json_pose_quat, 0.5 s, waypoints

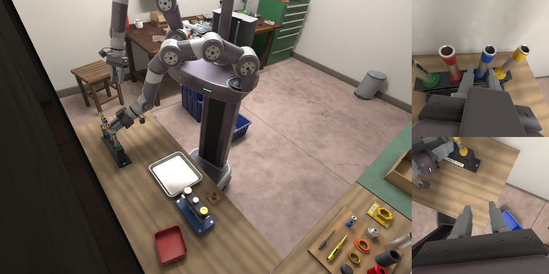R 305 -392 1020, 32 9 -94, 28 -96 1, 36. L 491 -249 889, 70 -44 -56, -53 -85 1, 28. Base. Camera 884 520 1625, -62 -36 -70, -57 81 9
{"right": {"position": [0.305, -0.392, 1.020], "rotation": [0.021, -0.976, -0.138, -0.166], "gripper": 0.036}, "left": {"position": [0.491, -0.249, 0.889], "rotation": [0.133, 0.848, -0.243, 0.451], "gripper": 0.028}, "base": [0.000, 0.000, 0.000]}

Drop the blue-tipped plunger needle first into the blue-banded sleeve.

{"left": {"position": [0.422, -0.207, 0.921], "rotation": [0.121, 0.870, -0.247, 0.410], "gripper": 0.031}}
